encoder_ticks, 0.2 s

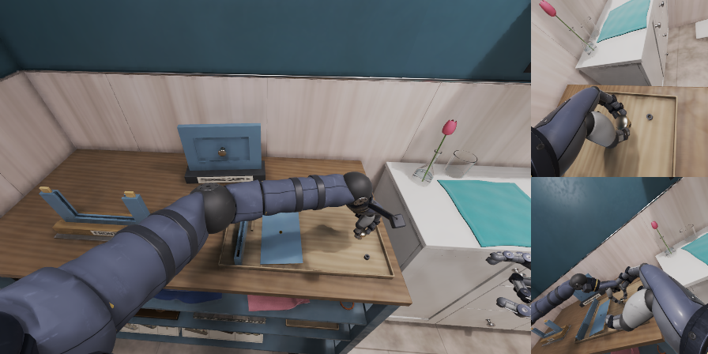R joints -28 44 31 112 128 -52 2, 410 -323 261, 14 97 -20, 99 -11 13, 62, tips 15 8 124, 24 85 125, 7 85 125, -10 40 66, -21 39 60. L joints 66 -1 -81 63 54 -58 29, 578 -139 93, -12 2 -99, -78 62 11, 22, tips 15 -26 124, 24 -63 126, 6 -64 125, -10 -43 56, -22 -41 51. Torso joints 800. Base. Head 16 43. Camera 130 23 667, 70 20 -68, 28 -96 0
1724,2548,2398,3319,3506,1461,2067,62,15,8,124,24,85,125,7,85,125,-10,40,66,-21,39,60,2803,2040,1123,2770,2657,1388,2382,22,15,-26,124,24,-63,126,6,-64,125,-10,-43,56,-22,-41,51,800,0,0,2048,2231,2538

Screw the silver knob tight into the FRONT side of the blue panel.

1724,2548,2398,3319,3506,1460,2066,62,15,8,124,24,85,125,7,85,125,-10,40,66,-22,39,60,2817,2031,1153,2684,2707,1344,2375,8,16,-43,120,22,-53,123,6,-57,122,-10,-43,56,-21,-41,51,800,0,0,2048,2232,2539
